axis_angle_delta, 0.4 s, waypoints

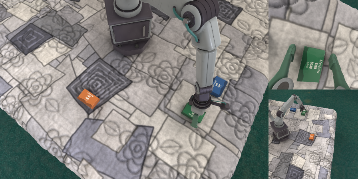R 508 236 29, 34 20 -92, 69 -72 9, 100. Camera 564 -63 696, -34 4 -94, 18 98 -3

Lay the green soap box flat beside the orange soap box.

position: -0.4 -0.3 -0.8; rotation: 0.24 0.94 0.23 5.7; gripper: 8.6
